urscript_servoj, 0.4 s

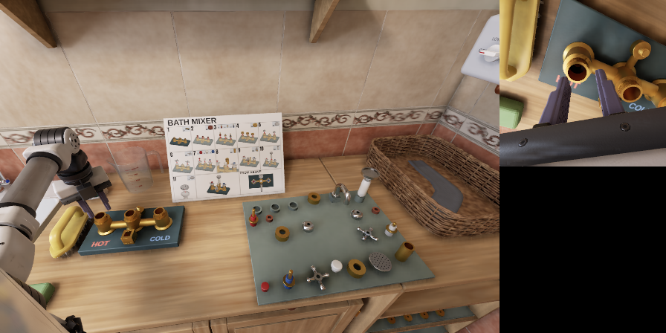R joints -105 95 86 62 88 96 152, 421 626 992, 0 0 -100, 94 -33 0, 32. Torso joints 668. Base. Head 28 37. Camera 247 41 1473, 70 37 -61, 47 -88 0
servoj([-1.8281, 1.6507, 1.5042, 1.0741, 1.5335, 1.6671, 2.6606])
rq_move(180)
set_torso([0.668])
set_base([0.000, 0.000, 0.0000])
set_head([0.4867, 0.6512])

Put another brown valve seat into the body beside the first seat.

servoj([-1.8607, 1.6738, 1.4726, 1.3799, 1.4913, 1.6855, 2.4502])
rq_move(162)
set_base([0.000, 0.000, -0.0002])
